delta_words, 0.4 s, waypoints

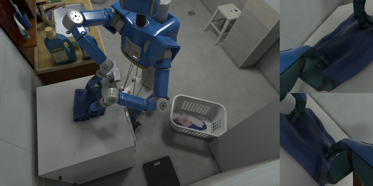R -266 1038 642, -3 100 -1, -93 -3 -37, 48, tips 15 15 124, 21 79 125, 4 78 125. L -227 1043 474, -2 100 -1, 97 2 24, 48, tips 15 -15 124, 21 -78 125, 4 -78 125. Base. Camera 1909, 4 86 51, 100 -4 0

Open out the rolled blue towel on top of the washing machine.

R down 9 away 1 tipaway 1 tipright 1 close 9t500505500i500496500m500496500 L down 7 tipaway 0 close 21t501495500i500505500m500505500 B500500500
